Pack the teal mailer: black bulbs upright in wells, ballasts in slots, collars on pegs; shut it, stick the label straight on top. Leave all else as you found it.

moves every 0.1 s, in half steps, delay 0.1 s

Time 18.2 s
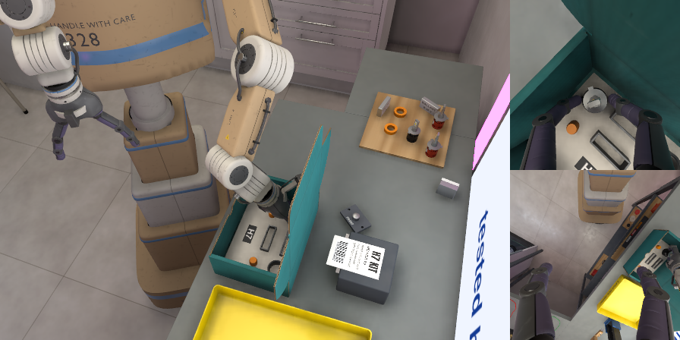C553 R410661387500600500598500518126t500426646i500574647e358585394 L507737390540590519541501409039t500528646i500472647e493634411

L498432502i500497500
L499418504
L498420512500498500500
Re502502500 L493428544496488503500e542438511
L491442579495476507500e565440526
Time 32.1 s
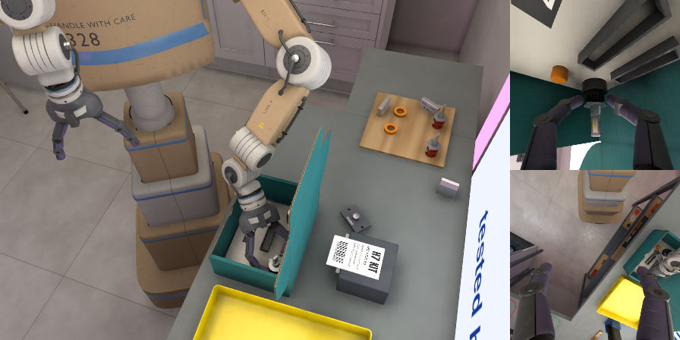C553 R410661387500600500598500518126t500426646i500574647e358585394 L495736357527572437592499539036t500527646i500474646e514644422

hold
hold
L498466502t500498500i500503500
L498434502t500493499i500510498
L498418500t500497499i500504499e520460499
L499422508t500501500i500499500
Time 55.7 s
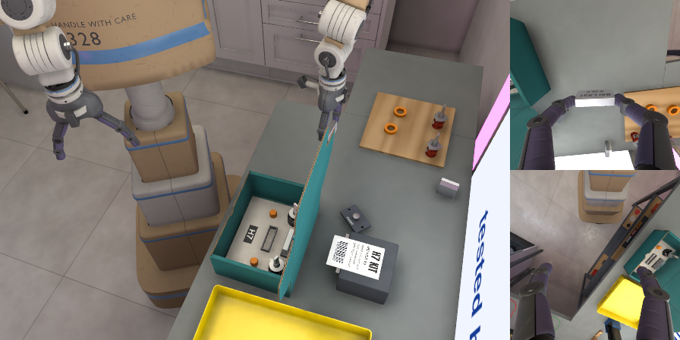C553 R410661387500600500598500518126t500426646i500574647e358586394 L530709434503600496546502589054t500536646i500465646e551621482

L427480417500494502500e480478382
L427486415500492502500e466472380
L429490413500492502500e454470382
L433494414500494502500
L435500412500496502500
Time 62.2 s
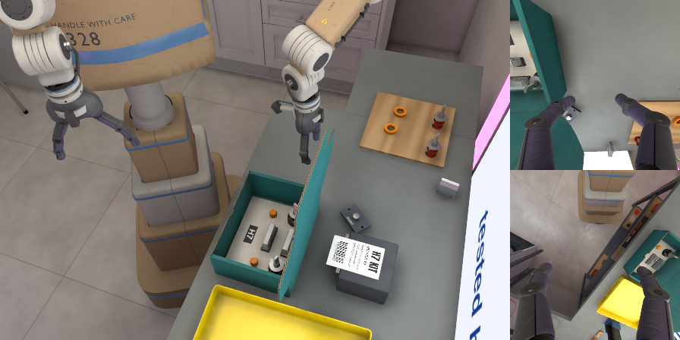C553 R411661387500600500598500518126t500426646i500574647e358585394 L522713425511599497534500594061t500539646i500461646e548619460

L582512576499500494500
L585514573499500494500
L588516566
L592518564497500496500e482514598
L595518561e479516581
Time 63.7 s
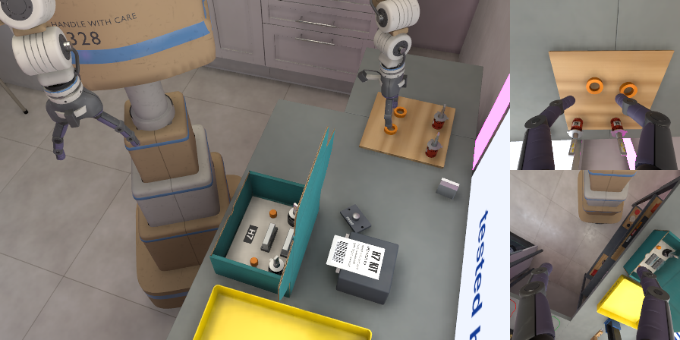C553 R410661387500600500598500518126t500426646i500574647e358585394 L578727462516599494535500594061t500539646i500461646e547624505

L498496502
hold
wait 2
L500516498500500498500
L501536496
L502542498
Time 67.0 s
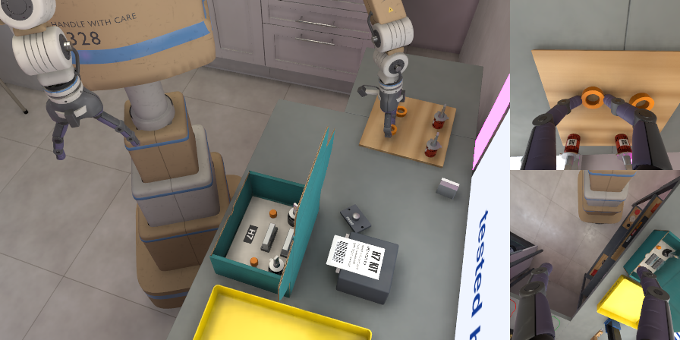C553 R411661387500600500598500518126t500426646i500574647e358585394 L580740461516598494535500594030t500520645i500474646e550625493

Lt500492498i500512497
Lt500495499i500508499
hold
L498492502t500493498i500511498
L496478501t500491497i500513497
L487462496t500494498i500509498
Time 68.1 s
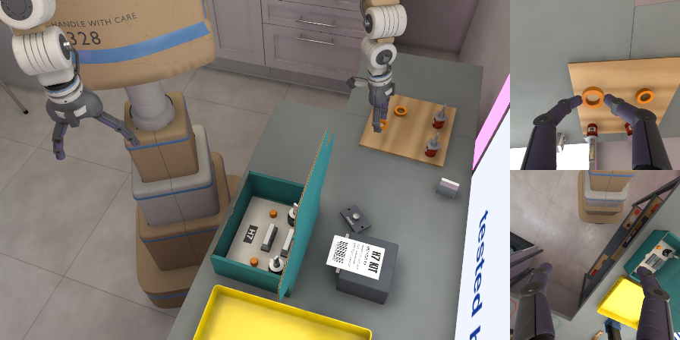C553 R410661387500600500598500518126t500426646i500574647e358585394 L568727455517598492542500591030t500521646i500474646e548622502

L405460443500524500500t500488496i500518495
L405464441500524500500t500487495i500519494
L406468437500524500500
L410472434500524500500
L409472430500526500500t500489496i500518495
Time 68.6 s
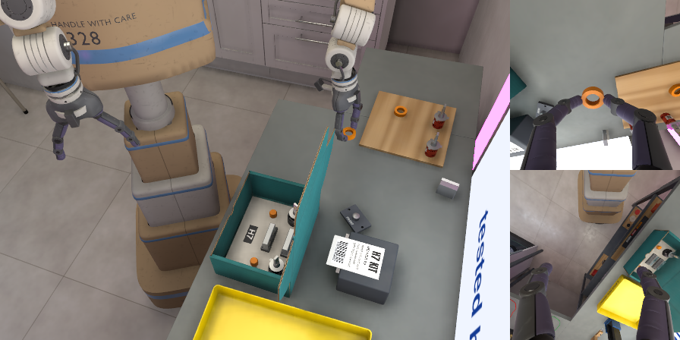C553 R410661387500600500598500518126t500426646i500574647e358585394 L544718439516598488561500579029t500520645i500474646e550622491

L411476426500526500500t500493498i500512497e496492379
L416480425500524502500t500495499i500508498e484486379
L420482420500526500500
L422486420500526500500
L423490417500526500500t500494498
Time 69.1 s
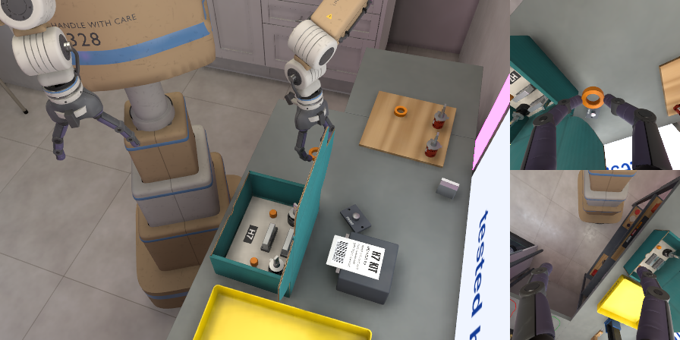C553 R410661387500600500598500518126t500426646i500574647e358586394 L521712418513598485578500562031t500521646i500474646e548620459

L427496415502524502500
L428500411500524502500
L432502410500524500500
L436506409500524500500t500493498i500510498e435504426
L438512409500524502500t500492497i500512497e430508433
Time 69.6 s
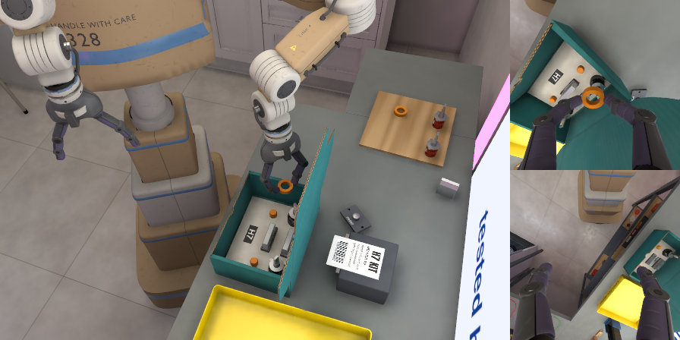C553 R410661387500600500598500518126t500426646i500574647e358585394 L501712394509598484591499542031t500521646i500474646e533620433

L440518405498524500500t500491496i500514496
L444522406498522500500t500489496i500516495
L452526417498518500500t500488496i500518495
L463526433498514500500t500488496i500519494
L477524457498510500500
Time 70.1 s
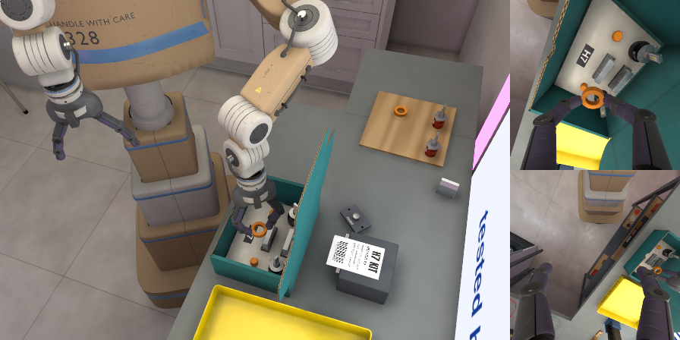C553 R410661387500600500598500518126t500426646i500574647e358585394 L486718369505599484597499523030t500520645i500474646e513624417

L488522474498506500500
L494514487t500489496
L495508493498502500500t500493498i500512497
L498504498t500496499i500508498
L498502500
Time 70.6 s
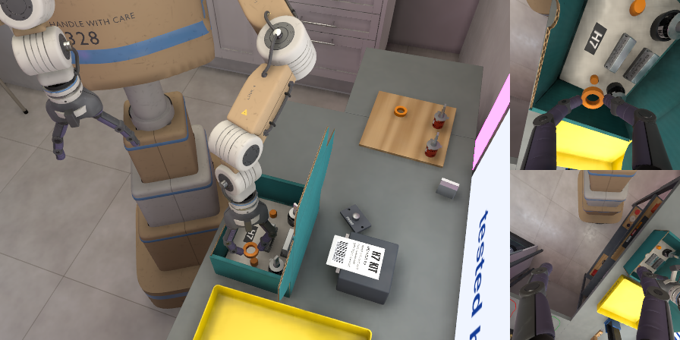C553 R410661387500600500598500518126t500426646i500574647e358585394 L482724361503598483598500518030t500520645i500474646e505628414

Lt500495498
hold
L498496502
hold
hold
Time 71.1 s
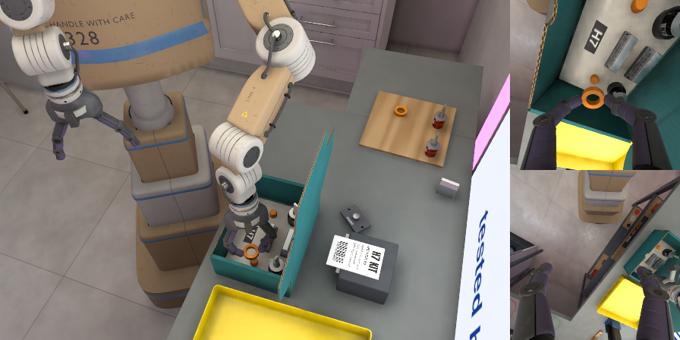C553 R410661387500600500598500518126t500426646i500574647e358585394 L482725361503598482598500518031t500521646i500474646e505629414

L501518506
L501540508
L501546508
L501538504
L501530504
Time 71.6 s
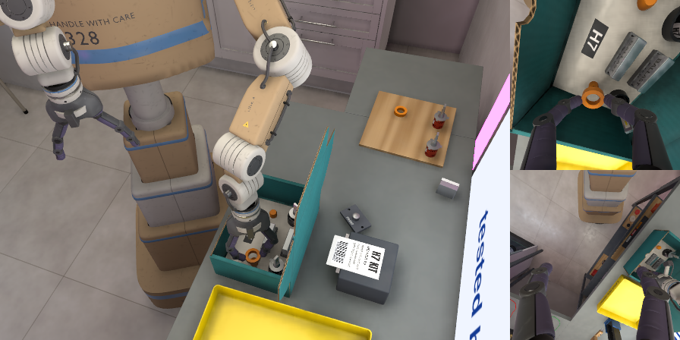C553 R410661387500600500598500518126t500426646i500574647e358585394 L483733362503598483598500518031t500521646i500474646e503633414

L499522504
L496518503
L498516502
L498508502
hold
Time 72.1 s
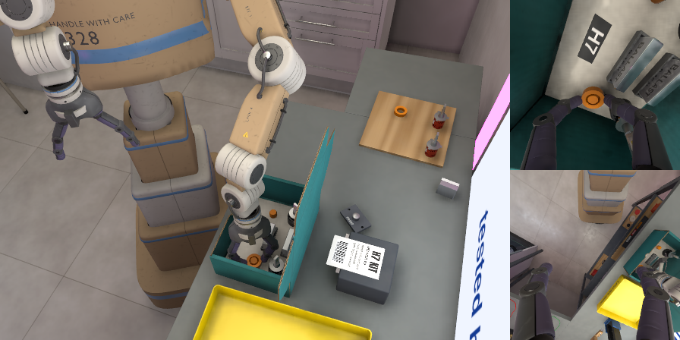C553 R410661387500600500598500518126t500426646i500574647e358585394 L483739362503598483598500518031t500521646i500474646e500638414

hold
L499496504
hold
Lt500496499i500506499
Lt500499500i500502500
Lt500501500i500499500
Lt500503500i500497500
Lt500505500i500495500
hold
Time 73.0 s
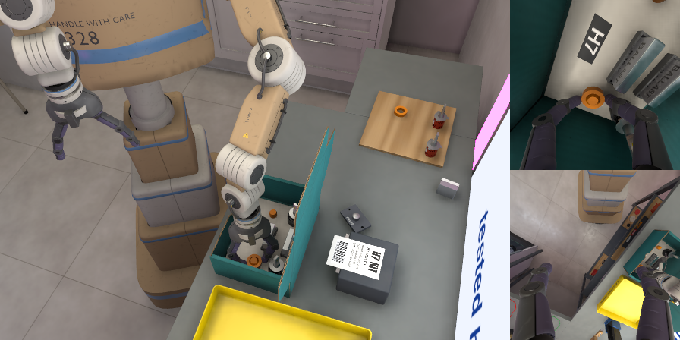C553 R410661387500600500598500518126t500426646i500574647e358585394 L483740362503598482598500518035t500523646i500471647e500639414

Lt500506500i500499500
Li500501500
hold
hold
L498464502t500504500i500498500
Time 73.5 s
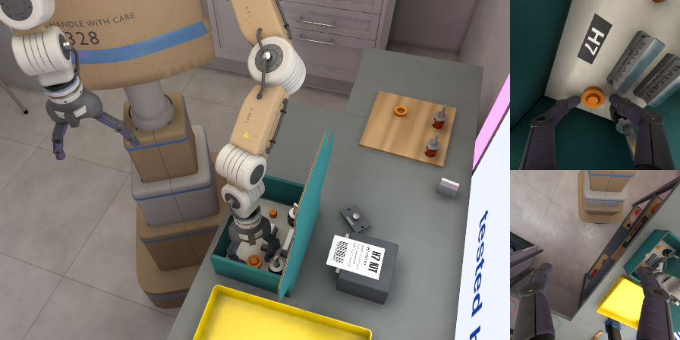C553 R410661387500600500598500518126t500426646i500574647e358585394 L483740362503598482598500518044t500530646i500470647e500639414

L498434502i500497500
L498420502
L500424510
L512432538
L528442572502498500500e570458529
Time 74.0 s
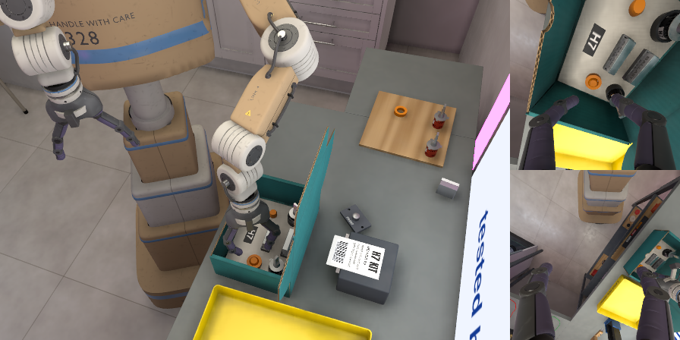C553 R410661387500600500598500518126t500426646i500574647e358585394 L483723363503598482598500518050t500534646i500467647e506629415

L538456593504496499500e573464538
L543468602
L548476606504498499500
L548480604506496501500
L550486603506496501500
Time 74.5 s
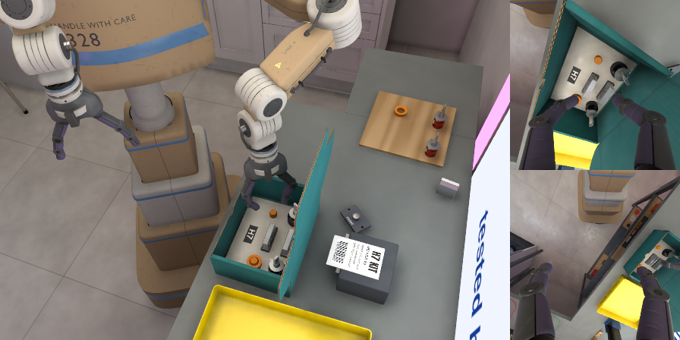C553 R411661387500600500598500518126t500426646i500574647e358585394 L495714388504599483598499520050t500534646i500467647e527621427

L554490605506496501500
L556492602506496499500
L559494600506496499500
L562498595504496501500e543496602
L564500593504496501500
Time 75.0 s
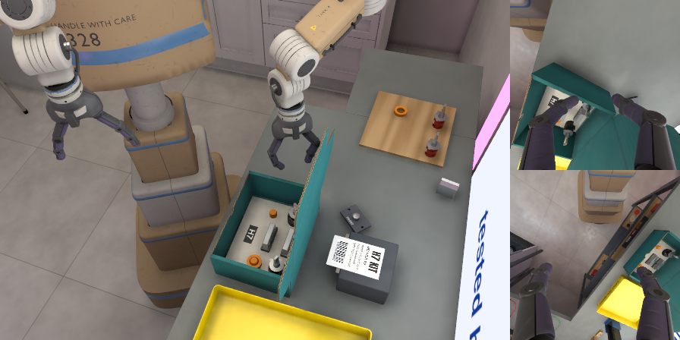C553 R410661387500600500598500518126t500426646i500574647e358586394 L510712415504599487597499523050t500534646i500467647e544620450

L568502590504496501500
L569504588506496499500
L573506585506496499500
L579508582506496501500
L582510578504496501500
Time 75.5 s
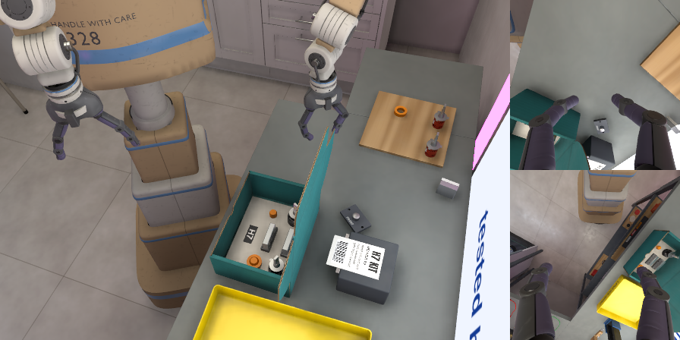C553 R410661387500600500598500518126t500426646i500574647e358585394 L530714439503600492596499527050t500534646i500467647e551621483

L583510573504496499500
L587510571504496499500e479506570
L588512568504496499500e483504554
L590514566504496499500e487506533
L592514564504496499500
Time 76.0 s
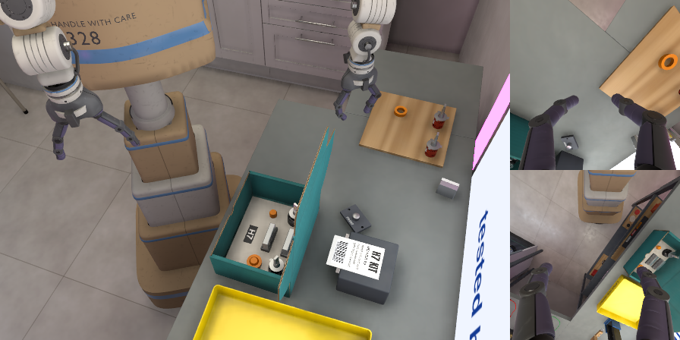C553 R410661387500600500598500518126t500426646i500574647e358585394 L554718458502600495595500531050t500534646i500467647e546622507

L593514560504498499500
L592514556504498499500
L592516552504498499500
L583516545504498499500
L562516534
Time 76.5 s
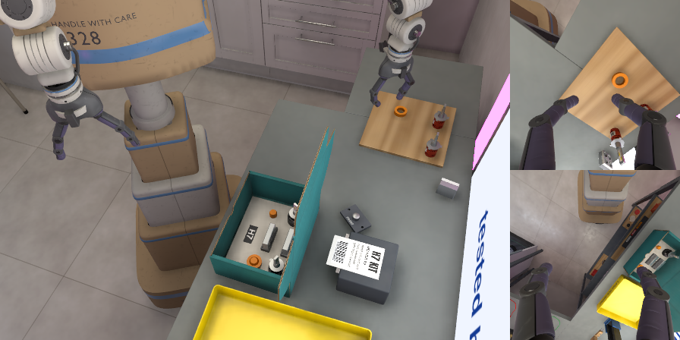C553 R410661387500600500598500518126t500426646i500574647e358585394 L579723473500600498594501533050t500534646i500467647e546622507

L542512521
L525508514502498498500
L514504510
L507502505
L503500504
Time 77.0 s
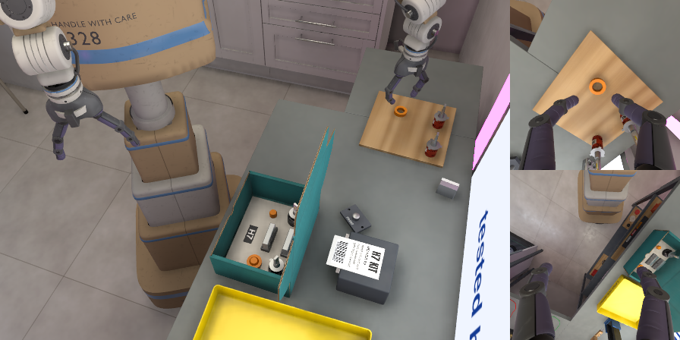C553 R410661387500600500598500518126t500426646i500574647e358585394 L589726478500600500594500534050t500534646i500467647e549623499

L500498502
L498496502
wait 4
L496496501
hold
hold
L498516500
L498536502500502500500
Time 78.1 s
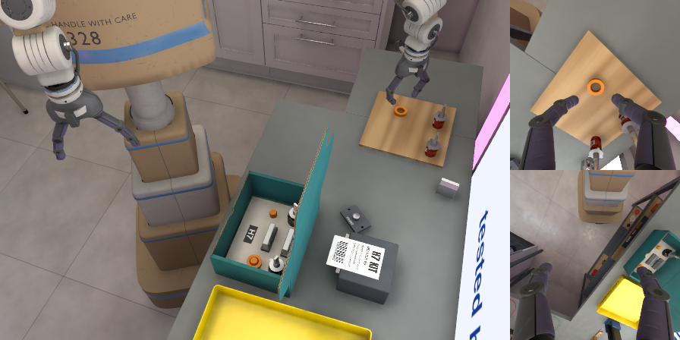C553 R410661387500600500598500518126t500426646i500574647e358585394 L589727478500600500594500534050t500534646i500467647e549623498

L498542502
L498538502
L496532503
L496522503
L496508503
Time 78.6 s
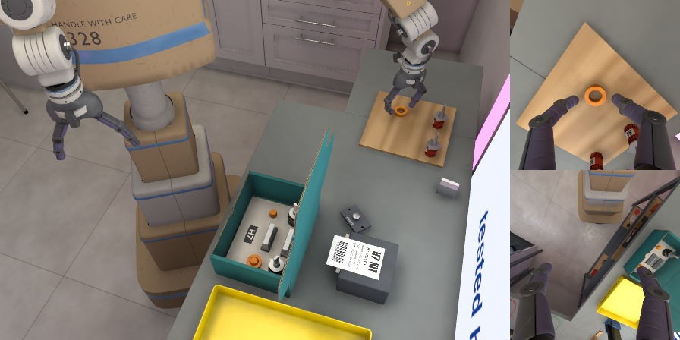C553 R411661387500600500598500518126t500426646i500574647e358585394 L590738478500600500594500533050t500534646i500467647e550626489

L496500501500500500500
L496496501
hold
hold
Lt500495500i500505500
hold
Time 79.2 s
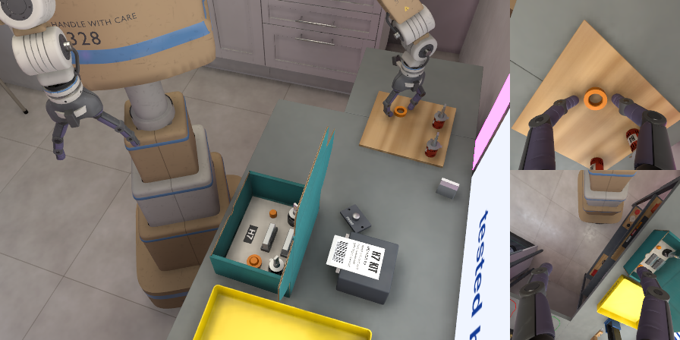C553 R410661387500600500598500518126t500426646i500574647e358585394 L589740478500600500594500533050t500534646i500467647e550627487

Lt500495500i500505500
Lt500495500i500505500
Lt500495500i500505500
Lt500495500i500505500
Lt500495500i500505500
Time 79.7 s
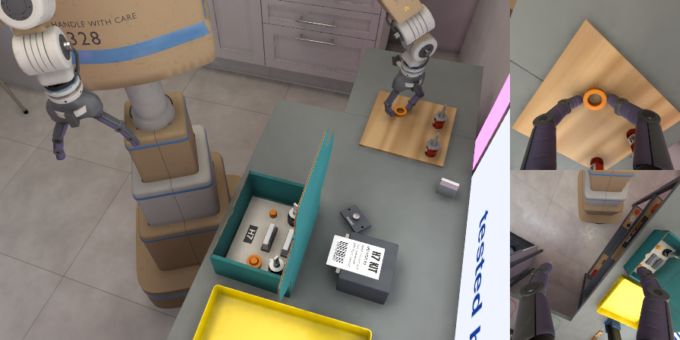C553 R410661387500600500598500518126t500426646i500574647e358585394 L589740478500600500594500533035t500525646i500474647e550627487

Lt500495500i500505500
Lt500497499i500507498
Lt500492497i500514495
Lt500488495i500521492
Lt500487495i500519493
Lt500487496i500519494
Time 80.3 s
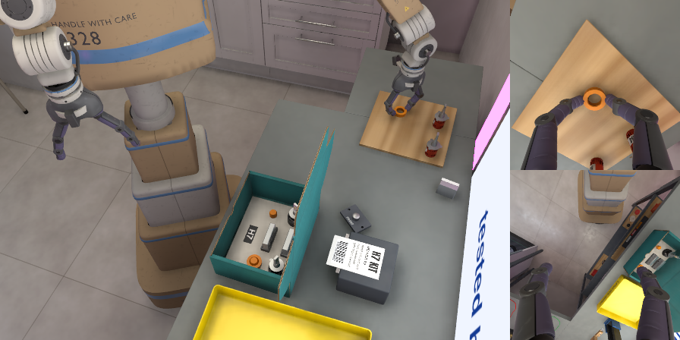C553 R411661387500600500598500518126t500426646i500574647e358585394 L590740478500600500594500533029t500523646i500477646e550627487

Lt500487496
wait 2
L496478501
L489462498
L461454484500506500500
Re506502501 L430452469500514500500e491476554
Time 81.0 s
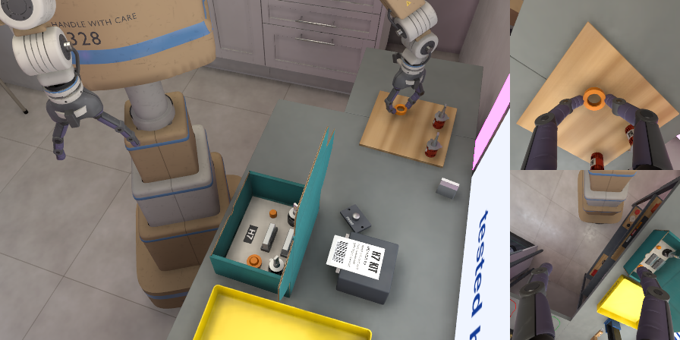C553 R411661387500600500598500518126t500426646i500574647e358585394 L589736477500600500594500533029t500522646i500476646e550625491

L410452456500520500500e492476548
L401456452500522500500e492488536
L395460444500524502500e495494519
L398462448500526502500
L398462446500528502500
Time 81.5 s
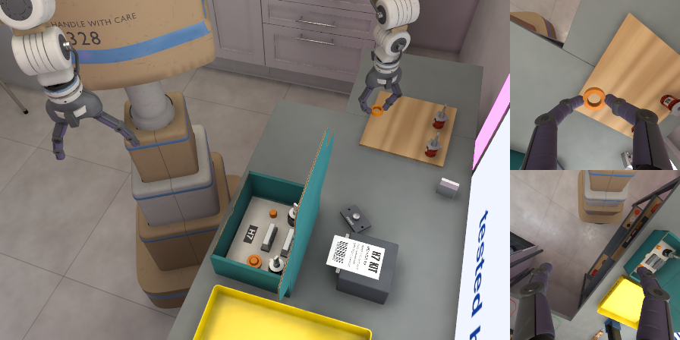C553 R410661387500600500598500518126t500426646i500574647e358586394 L566725465501600500599499516029t500522646i500476646e547620504

L397462444500528502500
L397462442500530502500
L399462440500532502500
L402464433500532502500
L405466431500534502500
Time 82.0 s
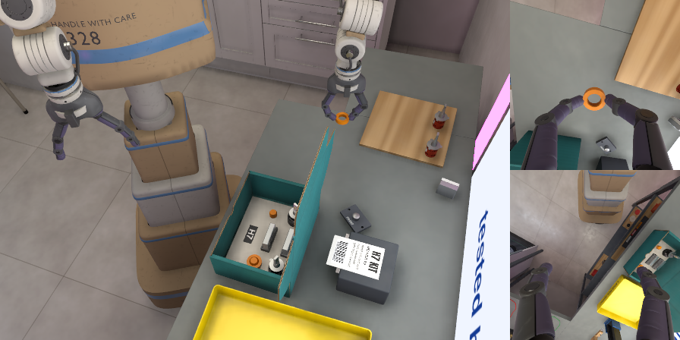C553 R410661387500600500598500518126t500426646i500574647e358586394 L540715450501600500599499489029t500522646i500476646e549620496

L409470428500534502500
L410472424500536502500e495498373
Re504500501 L416476419500536502500e482478365
Re504500501 L418480412500538500500e467464362
L424490409500536500500e454462370
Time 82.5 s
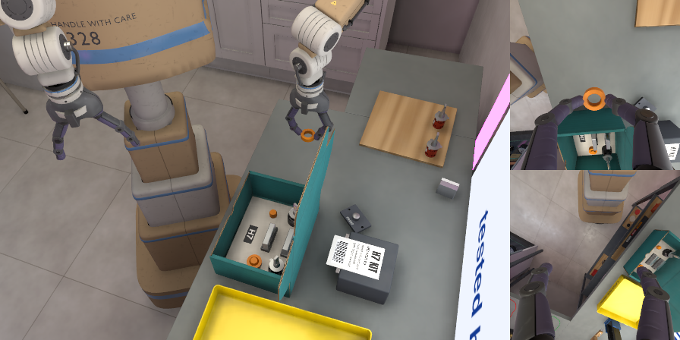C553 R411661387500600500598500518126t500426646i500574647e358585394 L516708429500600500590500457029t500522646i500476646e549620465

L430500406500536502500e440474382
L438516405500534502500e434494395
L444530408498532500500
L457544424498526500500
L468554444498518500500
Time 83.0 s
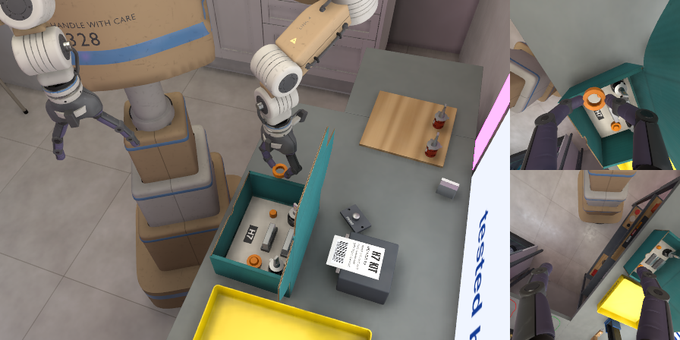C553 R410661387500600500598500518126t500426646i500574647e358585394 L498711403501600501572500430029t500522646i500476646e533615433

L483550468498510500500
L492538487498504500500
L496524499498502500500
L496516501
L498508500
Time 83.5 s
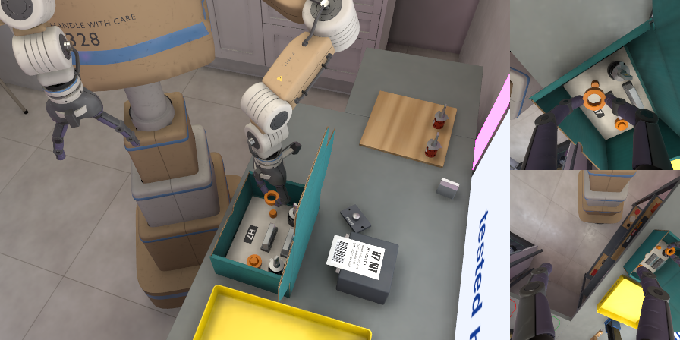C553 R411661387500600500598500518126t500426646i500574647e358585394 L494723394500600501565500424029t500522646i500476646e526623426

L498502500
L498500500
hold
hold
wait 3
L499498504
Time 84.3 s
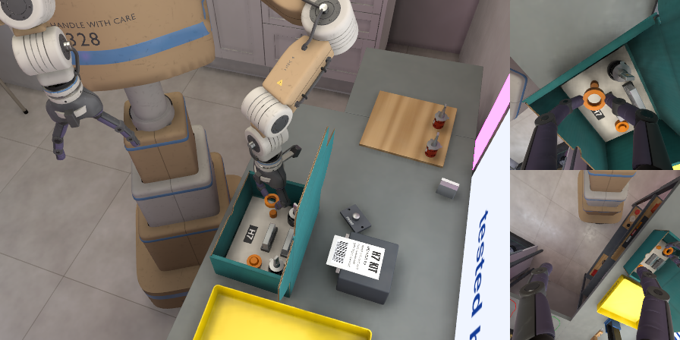C553 R410661387500600500598500518126t500426646i500574647e358585394 L494724394500600500564500424029t500522646i500476646e525624425

hold
hold
hold
L498520502
L498542502502500498500
L500548502
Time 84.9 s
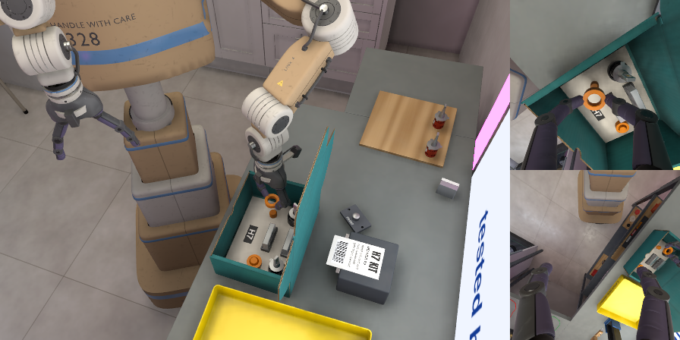C553 R410661387500600500598500518126t500426646i500574647e358585394 L494726394500600500565500424029t500522646i500476646e525625425

L498542502
L498530502
L498522502
L498518502
L496516503
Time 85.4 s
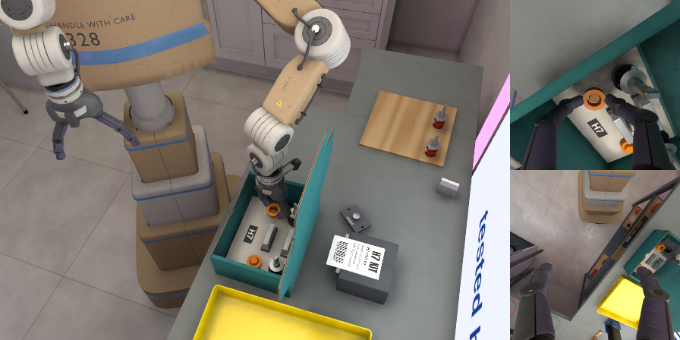C553 R410661387500600500598500518126t500426646i500574647e358585394 L495737394501600501565500424029t500522646i500476646e522632424

L498508502
L498502502500500500500
hold
hold
Lt500490497i500515496
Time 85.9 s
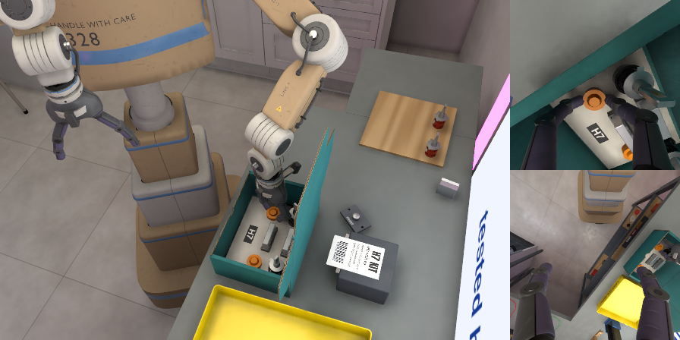C553 R410661387500600500598500518126t500426646i500574647e358585394 L494740394501600501564500424029t500522646i500476646e521634424

Lt500497499i500505499
L498496502t500501500i500499500
Lt500503500i500497500
Lt500505500i500495500
Lt500507500i500494500
Lt500505500i500497500
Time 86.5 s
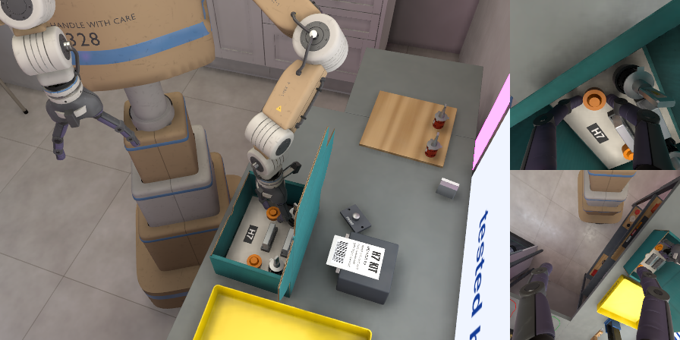C553 R410661387500600500598500518126t500426646i500574647e358585394 L494740394501600501564500424036t500526646i500473647e521634424

hold
hold
hold
R495494481486472498500t500512500i500488500e494472515 L498464502
R491490459471446499500e485446529 L498434502
R486486452467436495500t500511499i500489499e469450523 L496420503
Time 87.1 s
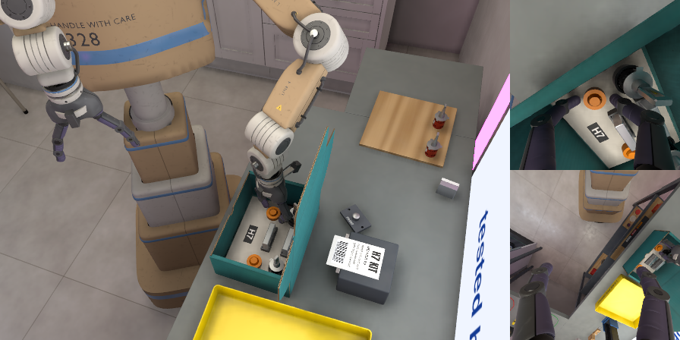C553 R410661385500600496597501526126t500428647i500571647e358583395 L495738394501600501564500424044t500531646i500470647e522633424

R486486450466434491500t500507499i500490499e451472508 L496418503
R488488449467436487500t500506500i500489500e434492493 L492416503500502500500
R487488447469434483500t500506500i500488500e416506486 L488408504498504502500
R487488447472434478500t500506500i500488500e400520482 L481404509497508507500
R486486450476434476500t500507500i500488500 L472408517494512513500
